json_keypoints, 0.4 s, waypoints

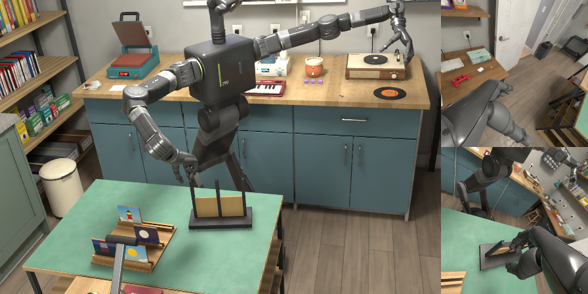R 407 -482 249, -2 2 -100, -22 98 2, 26, tips 15 26 125, 24 68 125, 6 68 125, -10 40 66, -22 40 59. L 499 573 450, -2 -74 -67, -94 -21 25, 96, tips 15 12 123, 21 -106 124, 4 -106 125, -13 -107 122, -28 -104 102. Base. Camera 1719 -1150 1215, -73 46 -50, 58 81 -9
{"right": {"points": [408.9, -484.0, 369.3, 412.1, -504.7, 248.8, 401.8, -459.5, 249.7], "thumb": [14.8, 26.3, 124.7], "index": [23.9, 67.7, 125.4], "middle": [6.0, 67.7, 125.3], "ring": [-9.9, 39.9, 65.9], "little": [-21.6, 39.6, 59.1]}, "left": {"points": [500.9, 661.2, 531.1, 444.3, 560.4, 464.8, 553.8, 584.9, 435.5], "thumb": [15.0, 12.0, 123.1], "index": [21.1, -105.6, 124.2], "middle": [4.0, -106.2, 125.3], "ring": [-12.6, -106.9, 121.5], "little": [-28.1, -104.4, 102.2]}, "base": [0.0, 0.0, 0.000]}

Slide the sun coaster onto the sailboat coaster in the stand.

{"right": {"points": [417.4, -529.8, 360.8, 409.9, -550.9, 240.6, 421.3, -505.5, 241.0], "thumb": [15.1, 26.1, 124.6], "ring": [-10.0, 39.9, 65.5], "little": [-21.4, 39.6, 59.1]}, "left": {"points": [500.6, 661.2, 531.0, 444.0, 560.4, 464.6, 553.6, 584.9, 435.4]}}
